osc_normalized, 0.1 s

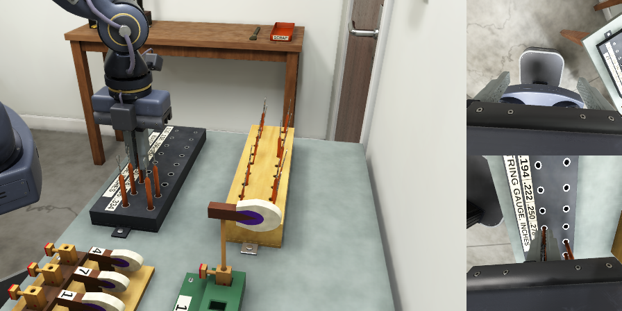R 269 -396 70, 0 1 -100, 65 -76 -1, 5. L 377 -5 286, 0 0 -100, 0 -100 0, 110. Camera 23 -953 417, 54 68 -50, 78 -63 0

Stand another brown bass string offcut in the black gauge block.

[0.000, 0.000, 0.000, 0.000, 0.000, 0.000, 0.56, 0.000, 0.000, 0.000, 0.000, 0.000, 0.000, -1.00]
